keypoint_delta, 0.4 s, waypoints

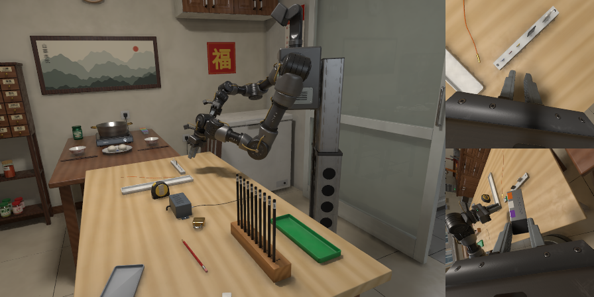R -98 294 1738, -39 64 -66, -18 64 74, 31. L -180 422 1432, -40 90 18, 53 7 85, 18. Base. Camera 1309, -1 26 96, 100 4 0

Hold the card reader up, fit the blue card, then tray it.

R500500500495520522506481477 L425503494576521467554521488 B500500500
